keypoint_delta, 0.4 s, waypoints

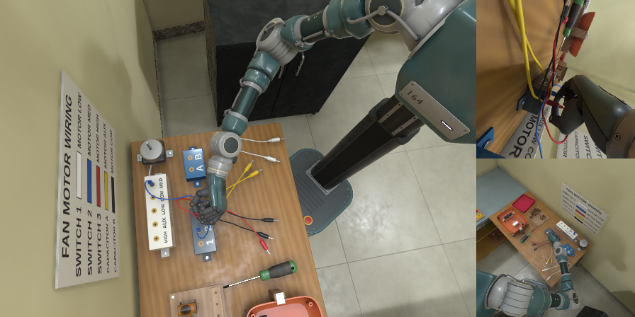R -73 804 105, -75 39 -54, 58 0 -81, 0, tips 16 34 107, 19 54 110, 7 45 63, -10 43 56, -22 42 51. Base. Camera 865, 5 94 33, 100 -6 0

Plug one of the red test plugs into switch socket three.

R502517501503500497498500505t505524484i506476480m500500500r500500500l500500500 B500500500
